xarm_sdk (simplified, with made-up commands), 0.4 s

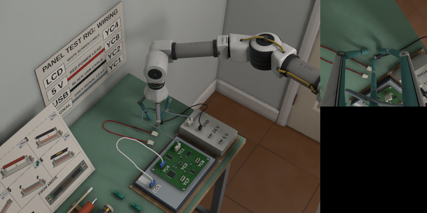R 685 -204 13, 0 0 -100, -99 -10 0, 33, tips 0 -23 199, 20 12 199, -20 12 199. Base. Camera 172 761 1437, 29 -56 -78, -89 -46 0
arm.set_servo_cartesian([684.9, -204.0, 12.9, -179.9, -0.2, -84.2])
arm.set_gripper_position(162)
arm.move_thumb(0.0, -23.0, 199.3)
arm.move_index(20.0, 11.6, 199.3)
arm.move_middle(-20.0, 11.7, 199.3)
base.move(0.0, 0.0, 0.0)

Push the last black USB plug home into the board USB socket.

arm.set_servo_cartesian([675.9, -201.9, 31.4, -180.5, -0.3, -87.2])
arm.move_index(20.2, 11.6, 199.2)
arm.move_middle(-20.0, 11.7, 199.2)
